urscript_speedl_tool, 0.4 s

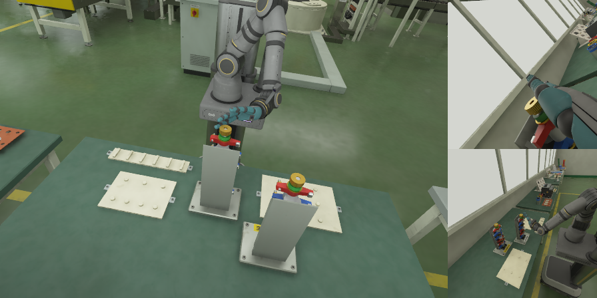R 108 396 540, 7 0 -100, -100 0 -7, 24, tips 46 87 63, 22 121 81, 4 127 88. Base. Camera 721, 7 66 75, 100 -10 0

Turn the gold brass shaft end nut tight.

speedl(in_tool([0.000, 0.066, 0.089, 0.00, 0.00, 0.00]), a=5)
rq_move(178)
set_thumb([0.000, 0.000, 0.000])
set_index([0.000, 0.000, 0.000])
set_middle([0.000, 0.000, 0.000])
set_base([0.000, 0.000, 0.000])
